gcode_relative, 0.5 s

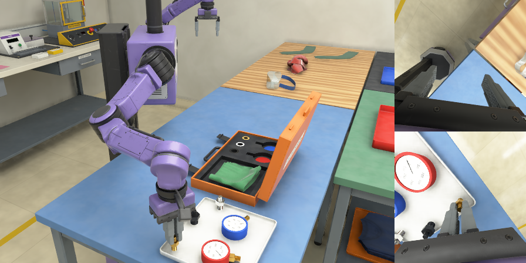R 136 -773 47, 0 0 -100, -87 -50 0, 11. L 279 420 292, 0 0 -100, 100 0 0, 94. Base. Camera 175 -1412 643, 3 89 -45, 100 -3 0

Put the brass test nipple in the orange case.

T1 G91 G1 X17.3 Y36.4 Z65.0 A0.0 B0.0 C0.0 S0.0
